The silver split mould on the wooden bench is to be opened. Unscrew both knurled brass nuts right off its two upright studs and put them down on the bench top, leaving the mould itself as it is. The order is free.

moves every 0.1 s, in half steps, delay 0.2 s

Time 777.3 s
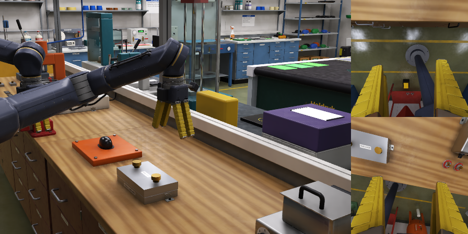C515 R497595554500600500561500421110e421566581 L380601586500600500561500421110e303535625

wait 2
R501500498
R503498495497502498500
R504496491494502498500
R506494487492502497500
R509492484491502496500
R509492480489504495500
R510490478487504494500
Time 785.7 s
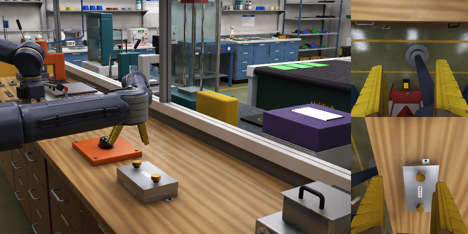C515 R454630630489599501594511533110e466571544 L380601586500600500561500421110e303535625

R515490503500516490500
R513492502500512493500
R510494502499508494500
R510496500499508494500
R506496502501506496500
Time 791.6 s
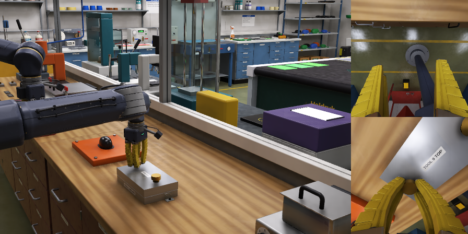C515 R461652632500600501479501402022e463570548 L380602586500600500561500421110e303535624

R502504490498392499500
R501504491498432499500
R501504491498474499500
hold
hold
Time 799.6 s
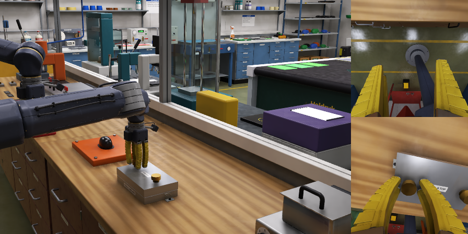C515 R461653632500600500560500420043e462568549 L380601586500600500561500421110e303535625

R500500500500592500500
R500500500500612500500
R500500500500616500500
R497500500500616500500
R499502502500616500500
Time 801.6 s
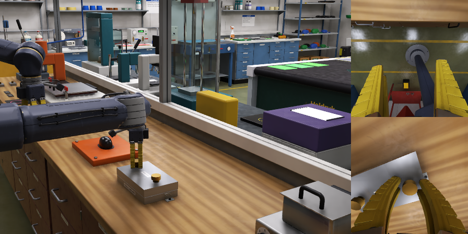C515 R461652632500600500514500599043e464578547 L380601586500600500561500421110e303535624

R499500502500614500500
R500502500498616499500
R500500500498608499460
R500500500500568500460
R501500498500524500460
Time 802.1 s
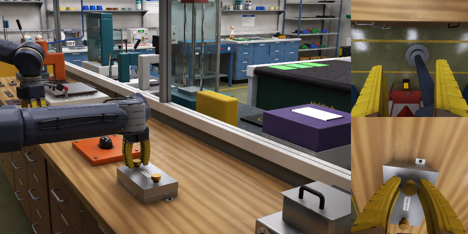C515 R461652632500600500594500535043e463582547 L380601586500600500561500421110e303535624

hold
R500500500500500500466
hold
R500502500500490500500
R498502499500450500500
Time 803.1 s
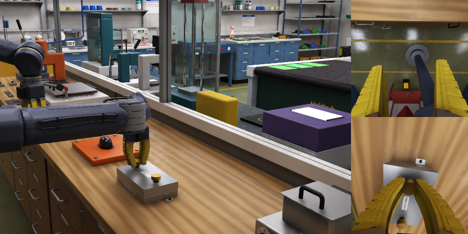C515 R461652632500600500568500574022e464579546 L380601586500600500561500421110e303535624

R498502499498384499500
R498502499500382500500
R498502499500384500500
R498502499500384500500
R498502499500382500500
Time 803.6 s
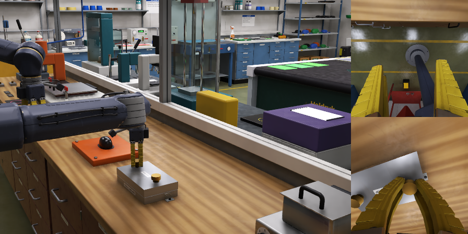C515 R461652632500600500467500594022e463575547 L380601586500600500561500421110e303535624

R498504499500382500500
R498504499500384500500
R498502499500384500500
R498502499500384500500
R498504499500384500500
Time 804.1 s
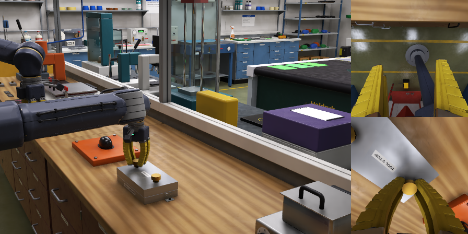C515 R461652632500600500401500515022e463572548 L380601586500600500561500421110e303535624

R500504497500384500500
R500504497500384500500
R500504497500384500500
R498504499500384500500
R498504499499384502500
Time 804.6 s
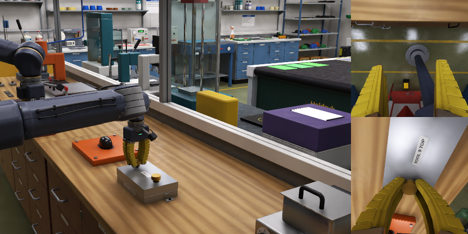C515 R461652632500600501441500420022e462570548 L380601586500600500561500421110e303535624

R500504497498384499500
R501504498500384500500
R500504500500392500500
R500504500498432499500
hold
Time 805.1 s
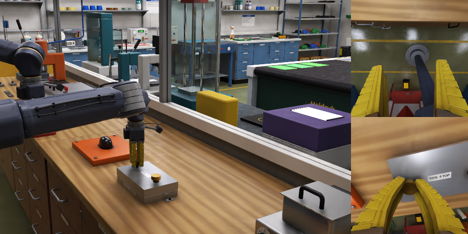C515 R461652632499600500542500409022e462568549 L380601586500600500561500421110e303535624

R500504500500496500500
hold
R500504500500500500522
hold
hold
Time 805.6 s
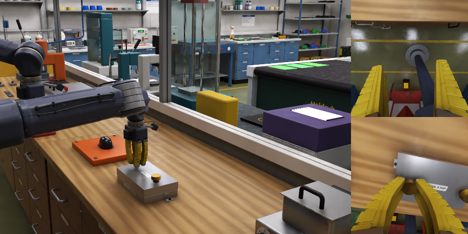C515 R461652632500600500560500420022e462568549 L380601586500600500561500421110e303535624

R500502500
hold
hold
R500500500500508500500
R500500500500548500500
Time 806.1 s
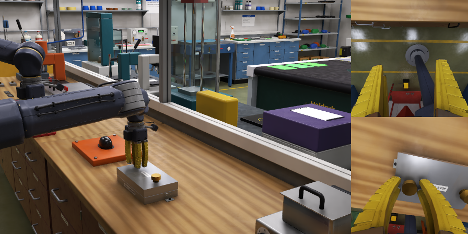C515 R461652632500600500560500420043e462568549 L380601586500600500561500421110e303535624

R500500500500592500500
R500500500500612500500
R500500500500614500500
R500500500500614500500
R500500500500616500500
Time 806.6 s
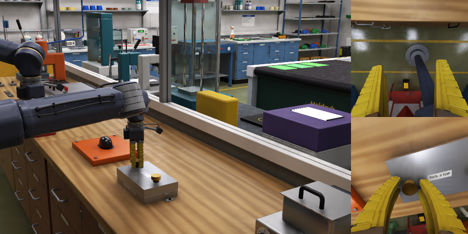C515 R461652632500600500496500400043e462569549 L380601586500600500561500421110e303535624

R500500500500616500500
R500500500500614500500
R500500500500614500500
R501500498500616500500
R500500500500616500500
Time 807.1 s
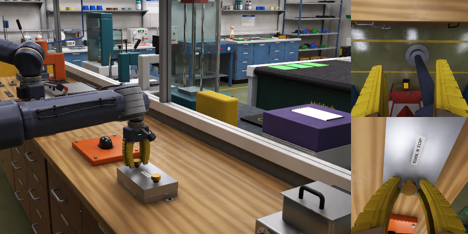C515 R461652632500600500410500456043e462571548 L380601586500600500561500421110e303535624

R500500500500616500500
R500502500501614498500
R500500500501614498500
R500500500500616500500
R500500500500616500500
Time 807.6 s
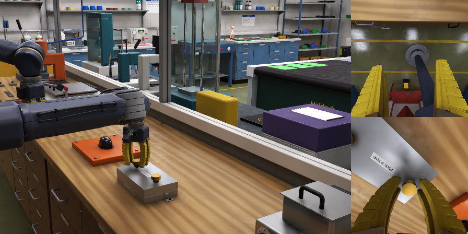C515 R461652632500600500419500559043e463574547 L380601586500600500561500421110e303535624

R500502500500614500500
R500500500500614500500
R500500500500616500500
R500500500500616500500
R498500499500614500500
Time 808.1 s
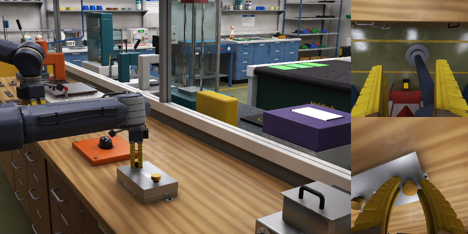C515 R461652632500600500514500599043e464578547 L380601586500600500561500421110e303535624

R500500500500614500500
R500502500500616500500
R500500500500608500460
R500500500500566500460
R500500500500524500460
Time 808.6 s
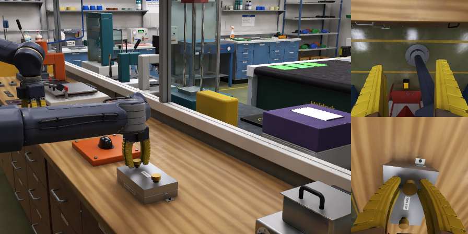C515 R461652632500600500594500535043e464582546 L380601586500600500561500421110e303535624

hold
hold
R500500500500500500465
hold
hold
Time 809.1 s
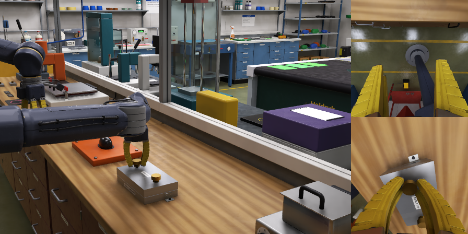C515 R461652632500600500599500515024e464582546 L380601586500600500561500421110e303535624

R498502499500490500500
R498502499500450500500
R498502499500410500500
R498502499498388499500
R498502499498384499500
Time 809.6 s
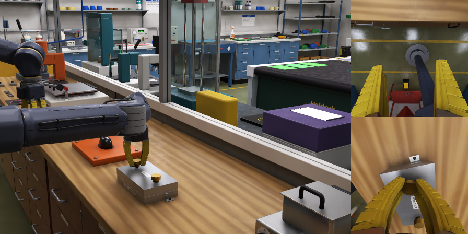C515 R461652632500600500592500539022e464581546 L380601586500600500561500421110e303535624

R498502499500384500500
R498502499500384500500
R498502499500382500500
R498502499500384500500
R498502499500384500500
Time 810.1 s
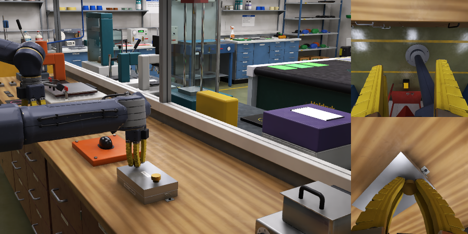C515 R461652632501600501509499600022e464577547 L380601586500600500561500421110e303535624

R498502499498384499500
R498502499498382499500
R498502499500384500500
R498502499500384500500
R498502499500384500500
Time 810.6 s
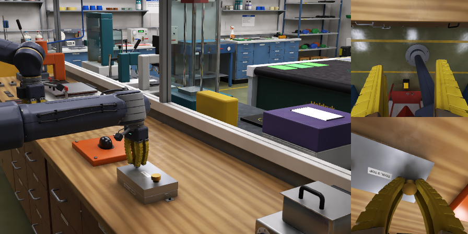C515 R461652632500600500416500555022e463573548 L380601586500600500561500421110e303535624

R498502499500384500500
R498504499500384500500
R498504499500384500500
R498502499500384500500
R498502499498384499500
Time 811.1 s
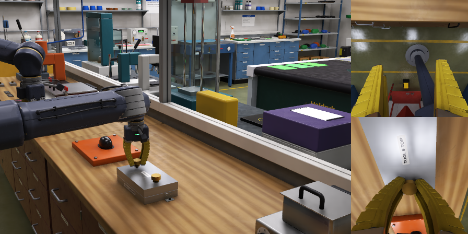C515 R461652632500600501412500452022e463571548 L380601586500600500561500421110e303535624

R498504499498384499500
R498504499499384502500
R498504499499384502500
R498504499500384500500
R498504499500392500500
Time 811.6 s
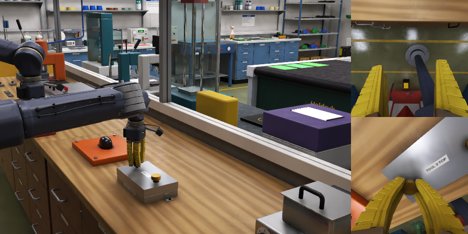C515 R461651632499600500501500400022e462568549 L380601586500600500561500421110e303535624

R498504499500432500500
hold
R498504499498496499500
hold
hold
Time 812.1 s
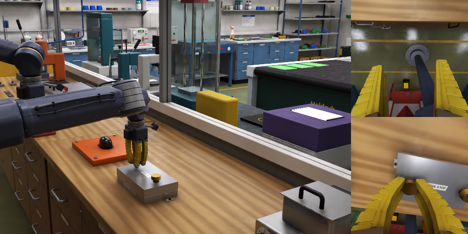C515 R461651632500600500559500419022e462567549 L380601586500600500561500421110e303535624

R498504499500500500522
hold
hold
hold
hold
hold
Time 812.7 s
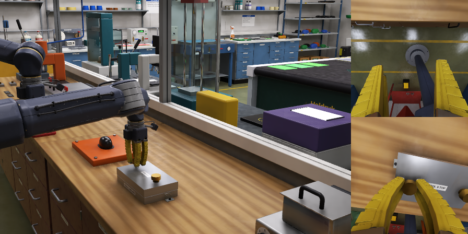C515 R461652632500600500560500420035e462568549 L380601586500600500561500421110e303535624

R502498501500508500500
R502498501500548500500
R500500500500592500500
R500500500500612500500
R500500500500614500500
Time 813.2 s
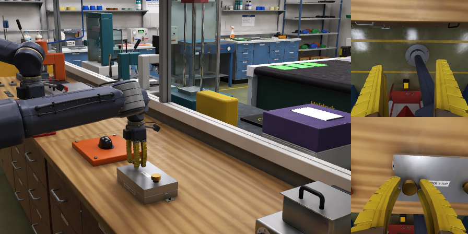C515 R461652632500600500529500404043e462568549 L380601586500600500561500421110e303535624

R500500500500614500500
R500500500500616500500
R500500500500616500500
R501500498500616500500
R500500500501616498500
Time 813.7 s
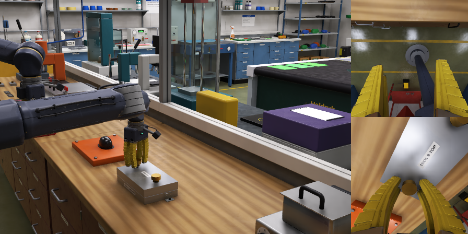C515 R461652632500600500429499430043e462570549 L380601586500600500561500421110e303535624

R500500500501616498500
R500500500500614500500
R500500500500614500500
R500502500500616500500
R500500500500614500500
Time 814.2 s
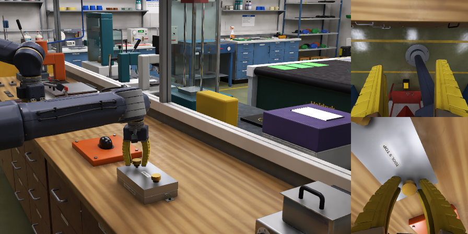C515 R461652632500600500405500530043e463573548 L380601586500600500561500421110e303535624

R501500498500614500500
R500500500500616500500
R500502500500616500500
R499500502500616500500
R500500500500614500500
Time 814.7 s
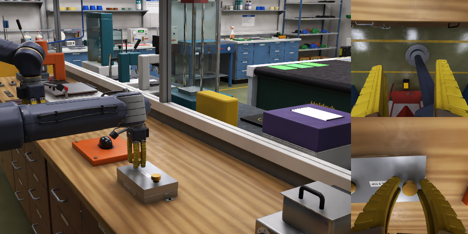C515 R461652632500600500482500598043e464576547 L380601586500600500561500421110e303535624

R500500500498614499500
R500500500500616500500
R499500502500616500500
R500500500500616500500
R498502499500606500460
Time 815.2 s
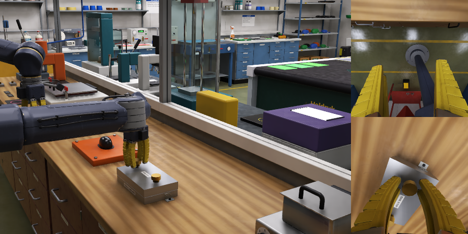C515 R461652632500600500578500562043e464580547 L380601586500600500561500421110e303535624

R500500500500566500460
R500500500500524500460
hold
hold
R500500500500500500464
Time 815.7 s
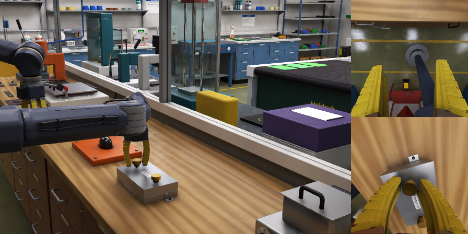C515 R461652632500600500599500515036e464582546 L380601586500600500561500421110e303535624

hold
hold
R498502499500490500500
R498502499500450500500
R498502499498408499500
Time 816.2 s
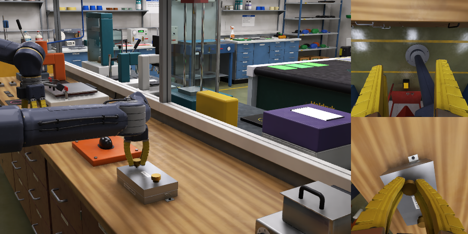C515 R461652632500600500598500518022e464582546 L380601586500600500561500421110e303535624

R498502499498388499500
R498502499500384500500
R498502499500384500500
R498502499500384500500
R498502499500384500500
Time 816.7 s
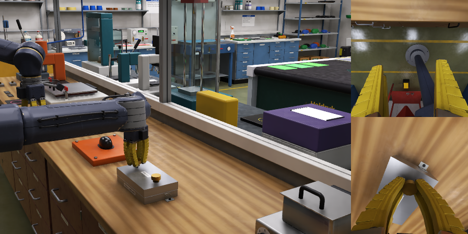C515 R461652632501600500541499591022e464578547 L380601586500600500561500421110e303535624

R498502499498384499500
R498502499498384499500
R498502499500384500500
R498502499500384500500
R498502499500384500500
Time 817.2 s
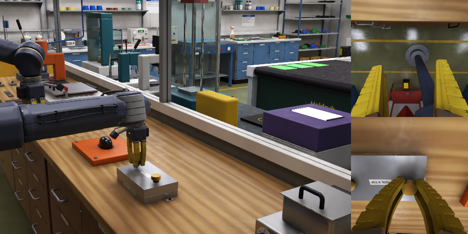C515 R461651632500600501439500579022e463574547 L380601586500600500561500421110e303535624

R498502499500384500500
R498502499500384500500
R498502499500384500500
R498502499500384500500
R498502499500384500500
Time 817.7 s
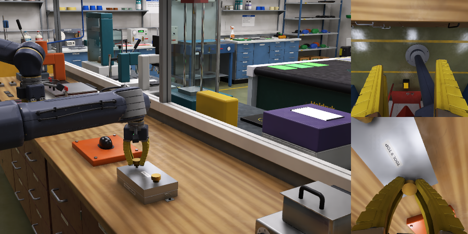C515 R461651632500600501401500483022e463571548 L380601586500600500561500421110e303535624

R498502499500384500500
R498502499498384499500
R498502499498384499500
R498502499500384500500
R498502499499382502500
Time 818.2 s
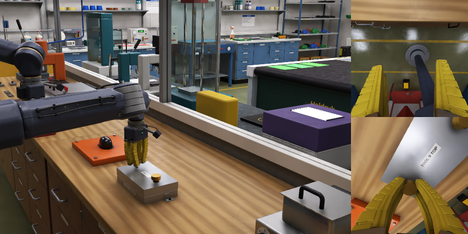C515 R461651632500600500468500405022e462569549 L380601586500600500561500421110e303535624

R500502500499384502500
R500502500500394500500
R500502500500434500500
R500502500500474500500
hold
